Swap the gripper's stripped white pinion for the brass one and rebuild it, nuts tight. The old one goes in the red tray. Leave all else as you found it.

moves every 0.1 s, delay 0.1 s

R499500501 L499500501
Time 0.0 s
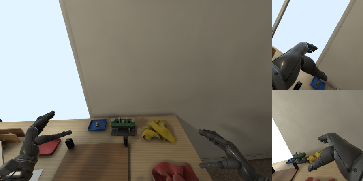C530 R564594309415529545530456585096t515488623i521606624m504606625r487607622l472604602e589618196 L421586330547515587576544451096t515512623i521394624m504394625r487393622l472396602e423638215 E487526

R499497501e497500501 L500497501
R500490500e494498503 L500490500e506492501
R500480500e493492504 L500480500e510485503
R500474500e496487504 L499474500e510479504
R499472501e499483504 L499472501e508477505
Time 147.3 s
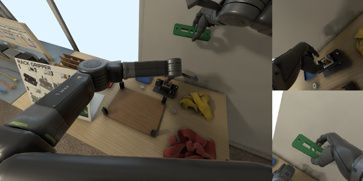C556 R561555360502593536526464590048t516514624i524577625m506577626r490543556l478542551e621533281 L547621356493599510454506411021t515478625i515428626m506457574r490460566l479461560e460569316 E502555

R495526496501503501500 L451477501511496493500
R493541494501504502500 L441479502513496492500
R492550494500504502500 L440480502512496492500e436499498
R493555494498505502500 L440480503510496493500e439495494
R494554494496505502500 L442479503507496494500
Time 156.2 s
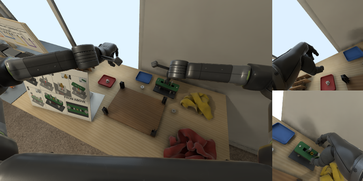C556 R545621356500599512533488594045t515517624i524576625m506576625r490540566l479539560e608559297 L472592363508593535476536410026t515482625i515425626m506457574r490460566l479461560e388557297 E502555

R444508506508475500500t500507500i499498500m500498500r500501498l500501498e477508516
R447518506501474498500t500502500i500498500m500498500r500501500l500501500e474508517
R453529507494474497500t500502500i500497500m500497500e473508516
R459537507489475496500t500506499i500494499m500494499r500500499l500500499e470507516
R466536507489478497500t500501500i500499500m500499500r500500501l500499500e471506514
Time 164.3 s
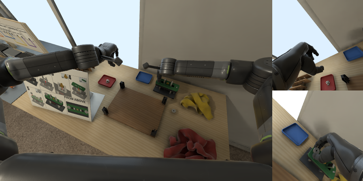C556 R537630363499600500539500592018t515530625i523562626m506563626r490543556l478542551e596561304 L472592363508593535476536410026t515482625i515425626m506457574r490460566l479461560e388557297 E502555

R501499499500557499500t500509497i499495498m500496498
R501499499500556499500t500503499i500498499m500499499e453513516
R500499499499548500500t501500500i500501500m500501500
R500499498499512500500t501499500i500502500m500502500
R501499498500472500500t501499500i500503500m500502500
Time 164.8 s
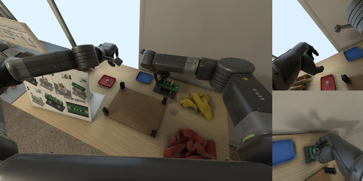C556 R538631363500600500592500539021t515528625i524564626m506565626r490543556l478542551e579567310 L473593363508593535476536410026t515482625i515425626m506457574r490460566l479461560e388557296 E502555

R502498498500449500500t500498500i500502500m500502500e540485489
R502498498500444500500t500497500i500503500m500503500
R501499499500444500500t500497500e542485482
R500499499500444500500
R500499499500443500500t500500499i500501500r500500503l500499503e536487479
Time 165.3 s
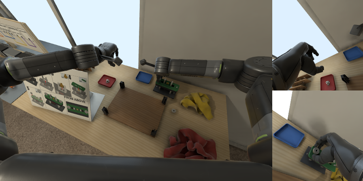C556 R537630363501600499524500597028t515525625i524567626m506568626r490543556l478542551e599560303 L472592363508593536476536410026t515482625i515425626m506457574r490460566l479461560e388557297 E502555

R501500498500444501500t500505500i500497500m501496500r500497510l501497509
R501499499500450501500t500506500i500495500m501494500e519480488
R501498499500457501500i500494500
R500497500501467501500t500505500i500499500e503478499
R499498499501493502500t500501500i500497499m500498499e503498498
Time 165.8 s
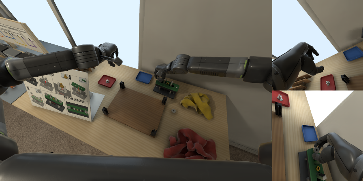C556 R538630363501600500447501585020t516530625i524565626m507564626r490540566l479539560e607551298 L472592363508593535476536410026t515482625i515425626m506457574r490460566l479461560e388557296 E502555

R499498498500519501500t500505498i499495498m499496498r500500499l500501499e500516499
R499498498500534501500t500510497i499493498m499495498r500500497l500500497
R500499499501544500500t501512496i499492498m499493497l501500497
R500499500501552500500t502511497r500500497l501500497e476515516
R499498500500556500500r500500497l501501497
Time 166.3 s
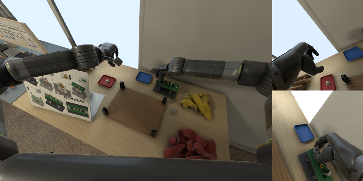C556 R538631362500600500502500600017t514531624i525564626m506563625r490540563l479539557e603559300 L472592363508593535476536410026t515482625i515425626m506457574r490460566l479461560e388557296 E502555

R499498500500556500500t503510497
R500498500500556499500t503511497r500500497l500500498e455513522
R500498500500556499500t502508498i499495499m500496499
R500498500500557499500t501503500i500499500m500499500r500500501l501500500e452512517
R500498500500550499500t499500500i500501500m500501500l500500501
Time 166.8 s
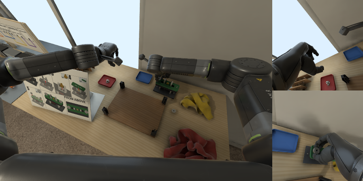C556 R538631363499600500584501555018t514529624i525563626m506562625r490540560l479539554e583565309 L472592363508593536476536410026t515482625i515425626m506457574r490460566l479461560e388557297 E502555

R500498500500514499500t500499500i500502500m500502500
R500499499500474500500i500503500m500502500
R502498499500449500500t501498500i500503500m500502500e541485488
R502499498500444500500m500502500
R501499498500444500500e544484481
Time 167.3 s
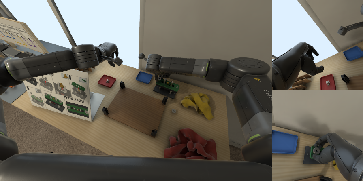C556 R538630363500600500559500581025t514527625i525567626m506566626r490540561l479539555e591563307 L473592363508593536476536410026t515482625i515425626m506457574r490460566l479461560e388557296 E502555

R500500499500445500500
R501499499500444501500i500501500r500500501l501500501e538486478
R501499499500446501500t501504500i499496500m501496500r500500505l500500504
R501498499500452501500t501506500i499493500m501494500e519481488
R501499500500461501500l500500503
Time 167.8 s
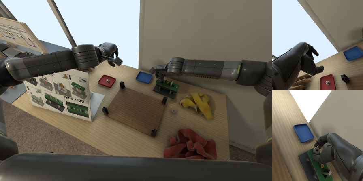C556 R537631362501600500470501595021t515529625i524565626m506565626r490540565l479539558e607555298 L472592363508593535476536410026t515482625i515425626m506457574r490460566l479461560e388557297 E502555

R500499500500466501500t500501500i500498499m500498499
R500499500500476501500t500505498i499496498m500497498r500500499e501488500
Rt501510497i499494498m500496498r500500497l500500498
R500498499500497500500t501513496i499493498m500495498l501500497
Rr500500497
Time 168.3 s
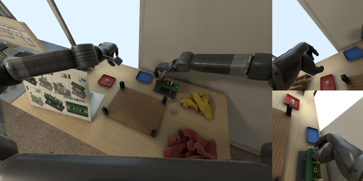C556 R538630362500600500439500579018t515530624i524564626m507563625r490540564l479539558e608549297 L472592362508593536476536410026t515482625i515425626m506457574r490460566l479461560e388557296 E502555

Ri499493498m499495498r500500497l501501497
R499498499500505500500
R499498498500517500500r500500497l500500498e500511499
R499498498500530500500t501511497m500495498r500500497l500500498
R499498499501538500500
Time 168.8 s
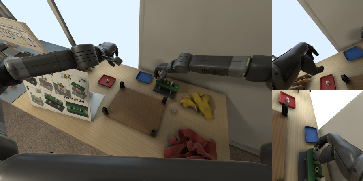C556 R538631362500600499457501590018t513531624i524564626m506563626r491540560l479540554e608554297 L472593363508593536476536410026t515482625i515425626m506457574r490460566l479461560e388557296 E502555

R499498499501546500500t503511497r500501497l500501498e484514511
R499498500501553500500
R499498500501556500500e466512521
R499497500500557500500r499501499l500501499
R499497500500557499500e455512522
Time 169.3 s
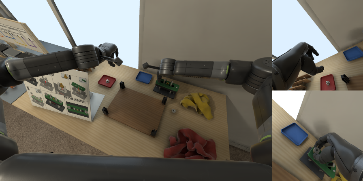C556 R537631363499600500543501590018t513530624i524563625m506563625r490541557l479541552e595561305 L472593363508593536476536410026t515482625i515425626m506457574r490460566l479461560e388557297 E502555

R500498500500556499500t502507498i499496499m500496499
R500497500500557499500t501502500i500499500m500499500r501500500l500499500e452514516
R500497499500544499500t501500500i500501500m500501500l500499501
R500498499500505499500t500499500i500502500m500502500
R501499499500467500500t501499500i500503500m500502500e525489494
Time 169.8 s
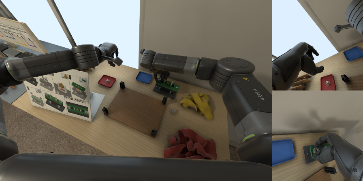C556 R537631363500600500591500542021t513529624i524565626m506565626r491541557l478541552e580566310 L473593363508593535476536410026t515482625i515425626m506457574r490460566l479461560e388557296 E502555

R502498499500448500500t500497500i500503500m500502500
R502498498500445500500m500502499
R501499498500444500500m500501499e542487481
R501500499500444500500t501500500r500498503l500500502
R501499499500444500500r499499506l500500503
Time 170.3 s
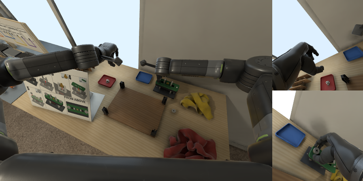C556 R537630363501600499519500598026t513526624i524568626m506567625r491541557l478541553e600559303 L472592363508593536476536410026t515482625i515425626m506457574r490460566l479461560e388557297 E502555

R501499499500447501500t502505500i500495500m500496500r499499509l501498507e528486482
R501499499500453501500t501505500i500494500m500495500e516479490
R501499500500459501500t501505500i500493500
R500498500500470501500t501500500i499498500m500499500l500500501e501482500
R500499500500497501500t500505499i499497499m500498499r500501499e501502499
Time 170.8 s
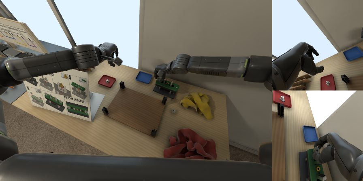C556 R537631362501600500446501584020t516529625i524563626m506564626r490540566l479539560e607550298 L472592363508593536476536410026t515482625i515425626m506457574r490460566l479461560e388557296 E502555

R500499499500522500500t500510497i499495498m500496498r500500497l500501498e500517499
R501499499501536500500t499510497i499496498m500497498l501500497
R501498500501545500500m500495498r500500497l501500497
R501498501501552500500t501507498i499496499r500500497l501500497e476514516
R501498501501556500500t501506498r500500497
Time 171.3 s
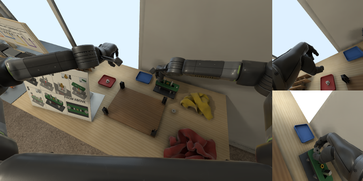C556 R537631363500600499503501600018t515531624i524563625m506565625r490540562l479539556e603559300 L472593363508593535476536410026t515482625i515425626m506457574r490460566l479461560e388557297 E502555

R501498500501557500500t501508498r500500497l500500498e461511522
R501498499500557500500t501510498i499496499r500500497l500500498
R501498499500556499500t500508498i500497499m500497499r500500498
R501498499499556499500t500502500i500499500m500499500r500500501l500500501e454514515
R501498499500545499500t500499500i500501500m500501500
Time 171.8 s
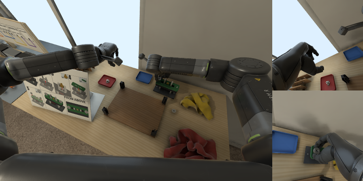C556 R537630363500600500585500553019t514529624i524562625m506564625r490540559l479539554e583566310 L473592363508593535476536410026t515482625i515425626m506457574r490460566l479461560e388557296 E502555

R501498498500508500500t501498500i500502500m500501500
R501499498500469500500t501498500i500503500m500502500e524491494
R502499498500448500500
R501499498500444500500e542484485
R501499498500443500500
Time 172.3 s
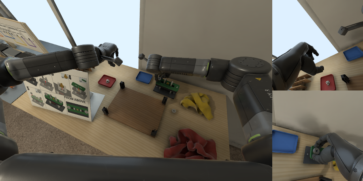C556 R537630363500600500558500581024t515527625i524565626m507567626r490540561l479539555e591562307 L473592362508593536476536410026t515482625i515425626m506457574r490460566l479461560e388557297 E502555

R500499499500443500500i500501500r500500501
R500499499500443500500i500502500r500500502l500500502e536487479
R500499499500446501500t500505500i500496500m500496500r500501505l500500504
R501499499500453501500t500506500i500494500m500494500l500500504e519480488
R501499499500461501500
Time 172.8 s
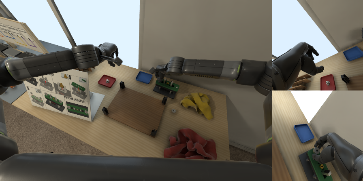C556 R537631363501600499469501595020t515529625i524564626m507565626r490540565l479539559e607555298 L472592363508593535476536410026t515482625i515425626m506457574r490460566l479461560e388557297 E502555

R500498499500466501500t500502499i499498499m500498499
R500499499501477501500t500507498i499496499m500497498r500500499l500500499e502488499
R500498499501489501500t500511496i499495498m500494497r500500497l501500497
R500498499m500495498
Rt499508498r500500497l501501497
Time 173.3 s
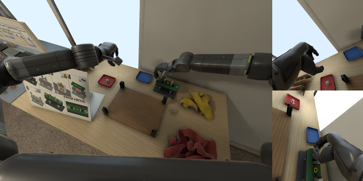C556 R538630362500600500439500579018t516531624i524563626m507564626r491541563l479539557e607549297 L472592362508593536476536410026t515482625i515425626m506457574r490460566l479461560e388557296 E502555

Rm500496498r499500497l501500498
Ri499496499l500500498
Rr500500497l500500498
R499497499
Rr500501497l500501498
hold
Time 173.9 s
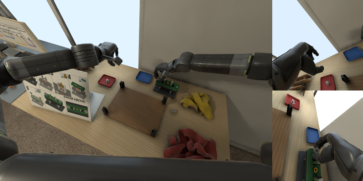C556 R537630362500600500439500580018t516530624i524563626m507564625r490540559l479540554e607549298 L472592362508593536476536410026t515482625i515425626m506457574r490460566l479461560e388557296 E502555

hold
R499498499500514500500t499508498r500501499l500501499e502508498
R499498499500528500500
R499498499500538500500
R499498499500545500500t502510497m499495498r499501499l500500499
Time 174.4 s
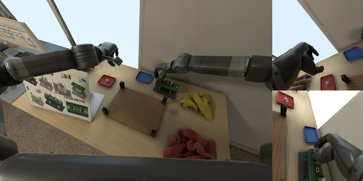C556 R537630362500600499461501592018t514530624i524562626m507565625r490542557l478541552e607554298 L472592363508593535476536410026t515482625i515425626m506457574r490460566l479461560e388557296 E502555

R499498499501551500500t502511497i499496499m499494498e477513515
R499497500501555500500t503512497
R499497500501557499500i499495498m500493498r500501499e459511523
R500498500500557499500t503511497
R500497499500556499500t502508498i499497499m500495498
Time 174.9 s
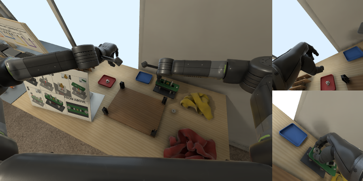C556 R537630363499600500549500587018t514530624i524562625m506564626r490543556l478541551e591561307 L472593363508593535476536410026t515482625i515425626m506457574r490460566l479461560e388557296 E502555

R500497499500556500500t501503499i500499500m500499499e454513516
R499498498499549499500t500499500i500501501m500501500r500499500
R499498498499513499500i500501500m500501500
R500499498499473499500t500498500i500502500m500501500
R502499498500449500500t500497500i500502499m500501499e539485489
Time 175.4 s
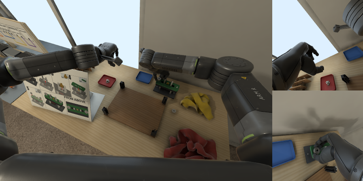C556 R537630363500600500589500545021t514530624i524564626m506567626r490542556l478541551e582564310 L473592362508593535476536410026t515482625i515425626m506457574r490460566l479461560e388557296 E502555

R502499498500445500500t500497500i500503500m500502499
R502499498500444500500r500500501l500500501e545483481
R501500498500444500500i500502500m500499500r500500503l501498503
R501499499500444500500t501500500r500499503l501498505
R501499499500445501500t501503500i500496500r500498509l501498508e530487481
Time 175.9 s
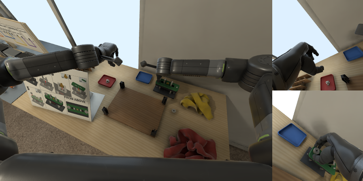C556 R537630363501600500514500599026t514527624i524567626m506568625r490542558l478540553e602558301 L472592363508593535476536410026t515482625i515425626m506457574r490460566l479461560e388557296 E502555

R501499499500450501500t501505500i499495500m500495500e519480488
R502499499500457501500i499494500
R501498500500467501500t500499500i500494500m500498500e502480499
R500499500500494501500t500501499i500499499e501499499
R500499500500520500500t500506499i500497499m500497499r500500499l500500499
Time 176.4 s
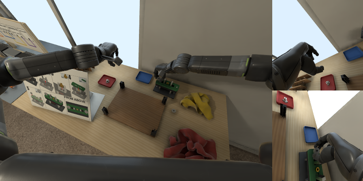C556 R537630363500600500444500583020t515528625i524562626m506565626r490540566l479539560e607550298 L472592363508593536476536410026t515482625i515425626m506457574r490460566l479461560e388557296 E502555

R501499499500535500500t501511498m500496499r500500497l501500497
R500498500501544500500i499497499m500495498
R500499500501551500500t501507498r500500497l501501497
R500499500501555500500t501507498r500500497l501500497
R500498500500557500500t501508498i499496499m500494498e461512522
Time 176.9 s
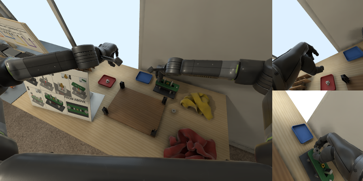C556 R537630363500600500511500599018t515530624i524562625m506565626r490540563l479539557e600559302 L472593363508593535476536410026t515482625i515425626m506457574r490460566l479461560e388557297 E502555

R500498500500557500500t501510498i499495499r500500497l500500498
R500498499500556499500t501508498i499496499m500495498
R500498499500555499500t500503499i500499499m500499499r500501500l500501500e454514515
R500499498499549499500t500499500i500501500m500501500r500500502l500500501
R500498498499513500500t500498500i500502500m500501500
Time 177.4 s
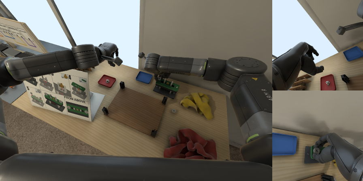C556 R537630363500600501588500547019t515530624i524562625m506566626r490540560l479540554e579566310 L473592363508593536476536410026t515482625i515425626m506457574r490460566l479461560e388557296 E502555

R500499498500473500500t500498500i500502500m500502500e521491495
R502499498500448500500t500497500i500502500
R502499498500444500500m500501500l501500500
R501499499500444500500m500500499e544487481
R500499499500443500500i500502500m500499500r500500502l500500502
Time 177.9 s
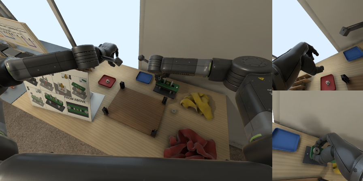C556 R537630363500600500552500586025t515527624i524566626m506568626r490540562l479539555e594561305 L473592363508593536476536410026t515482625i515425626m506457574r490460566l479461560e388557297 E502555

R500499499500443500500e539485478
R501499499500444501500t500503500i499496500m500498500r500500504l500500504
R501498499500452501500t500505500i500494500m500495500e519481488
R501498499500460501500i500494500m500495500
R500498500500465501500t501500500i500498500m500499500e504480498
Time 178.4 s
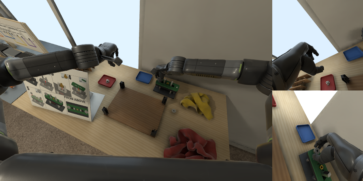C556 R537630362501600499464501593020t515529625i524563626m506565626r490540566l479539559e607553298 L472592363508593536476536410026t515482625i515425626m506457574r490460566l479461560e387557297 E502555

R500498500501475501500t500504499i499498499m500498499
R500498500501488501500t501509497i499496498m500496497r500500498l500500497
Rt500512497i499495498m500496498r500500497l501500497
Rt500508498i500497499m500498499
Rt499507498r500500497l501501497
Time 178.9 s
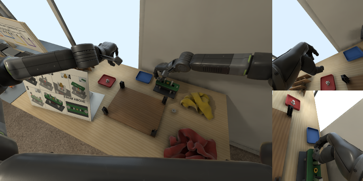C556 R537630362500600500439500579018t516530624i524561625m506564625r490540564l479539557e607549298 L472592363508593536476536410026t515482625i515425626m506457574r490460566l479461560e388557296 E502555

R500498500500504500500r500500497
R500499499500517500500t499508498m500497499
R500499499500530500500t499509497i499497499r500500497l500500498
R500499499500539500500t500507498i499498499l500500498
R500499500500546500500r500501497l500500498
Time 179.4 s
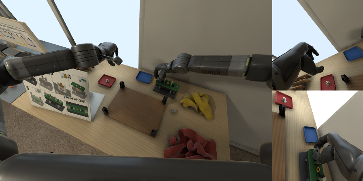C556 R537630362500600499463500593018t514530624i524561625m506565625r491540560l479540554e606553298 L472592363508593536476536410026t515482625i515425626m506457574r490460566l479461560e388557296 E502555

R500498500501552500500t501507498i499497499m500496498l500501498
R500498500501556500500t501509498i499496499m500495498e466514520
R500498499500556499500t501510498r499501499
R500498499500557499500l500501499e455512521
R500499499500556500500t501507498i500497499m500497499
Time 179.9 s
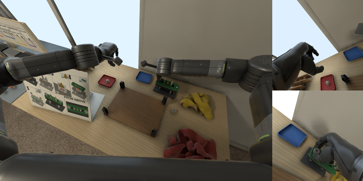C556 R537630363500600500552500585018t514530624i524562625m506565625r490541557l479541552e590561307 L472592363508593535476536410026t515482625i515425626m506457574r490460566l479461560e388557296 E502555

R501498499500556500500t500501500i500499500m500499500r501500500l500499500e454514515
R500499498499543500500t500499500i500501500m500501500l500499501
R500499498499504499500t500498500i500502500m500501500
R501499497499466499500t500498500i500502500m500501500e525490494
R502499497500447500500
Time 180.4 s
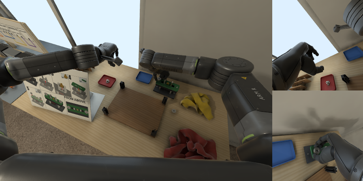C556 R537630363500600500588500548022t514529624i524564625m506567626r491541557l478541552e583564310 L473593362508593535476536410026t515482625i515425626m506457574r490460566l479461560e388557296 E502555

R502499498500444500500e544484484
R501499499500443500500m500499500
R500499499500444501500m500499499e540486479
R500500499500443501500i499500500r500499501
R501499499500446501500t501504500i499496500m500496500r499499509l501498508
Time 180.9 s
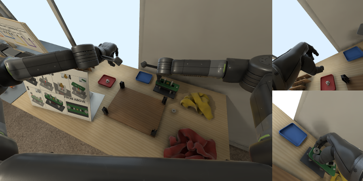C556 R537630363500600500510500599023t514528624i524564625m506567625r491541557l478541552e603557301 L472592363508593536476536410026t515482625i515425626m506457574r490460566l479461560e388557296 E502555

R501499498500453500500t501505500i500495500e517481489
R501498499500458501500t501500500i500497500m500496500
R500498499500469501500t500503499m500500499l500500501e502479499
R500498499500496501500t500508497i499497498m500497498r500501498l500501498e501502499
R499498499500522500500t500512497i499495498m500497498r500500497l501500497e502516498
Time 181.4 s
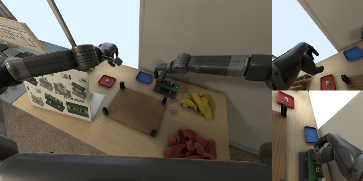C556 R537631362501600500444501583020t515529624i524563626m506565625r490540566l479539559e607550298 L472593363508593535476536410026t515482625i515425626m506457574r490460566l479461560e388557296 E502555

R500498499501537501500m500496498l501500497
R500498500501545500500t502510497m500494498r500500497l501500497
R500498501501552500500i499494498r500500497e474513517
R500498501501556500500t502509498l500500498
R500498500501557500500r500500497l500500498
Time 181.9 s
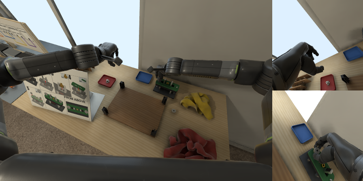C556 R537631363499600500513500599018t514531624i524562625m506565625r490540561l479539555e599559303 L472592363508593536476536410026t515482625i515425626m506457574r490460566l479461560e388557297 E502555

R500498499500556499500e456512521
R500498499500556499500t501508498i499497499m500497499
R500498499500556499500t500502500i500499500m500499500r500500501l500500501
R500498498499546500500t500499500i500501500m500501500e462511511
R500498498499508500500t500498500i500501500
